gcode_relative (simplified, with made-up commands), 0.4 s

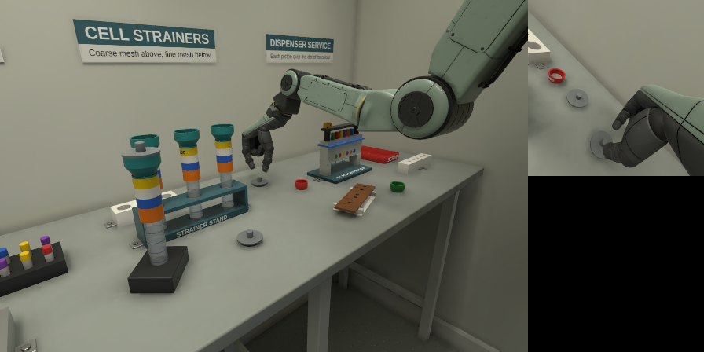R 645 291 64, 0 0 -100, 78 63 0, 15, tips 19 32 149, 20 80 150, 8 52 90, -13 48 80. Base. Camera -181 452 320, 92 -20 -33, -22 -98 -3

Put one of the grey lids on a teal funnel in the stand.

G91 G1 X0.8 Y-0.5 Z-11.1 A0.0 B0.0 C0.0 S14.1
M100 (thumb) 0.3 2.3 -0.7
